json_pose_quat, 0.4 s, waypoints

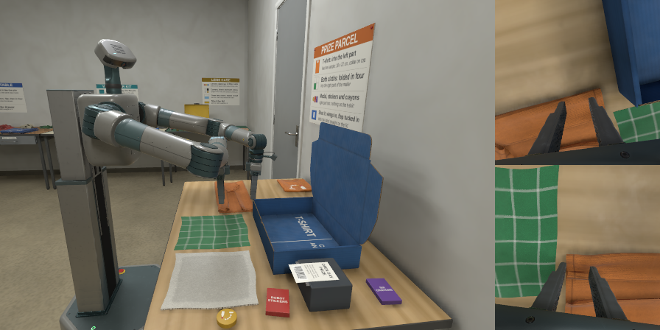R 509 -99 821, 5 0 -100, 11 99 1, 41. L 660 -72 825, -6 0 -100, -11 -99 0, 41. Base. Camera 463 -1284 1302, 13 96 -26, 99 -13 1
{"right": {"position": [0.509, -0.099, 0.821], "rotation": [0.026, 0.057, 0.998, 0.002], "gripper": 0.041}, "left": {"position": [0.660, -0.072, 0.825], "rotation": [0.001, -0.998, 0.055, 0.029], "gripper": 0.041}, "base": [0.000, 0.000, 0.000]}

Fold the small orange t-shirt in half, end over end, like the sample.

{"right": {"position": [0.509, -0.097, 0.792], "rotation": [0.025, 0.001, 1.000, 0.003]}, "left": {"position": [0.648, -0.098, 0.790], "rotation": [0.001, -1.000, -0.001, 0.028]}}
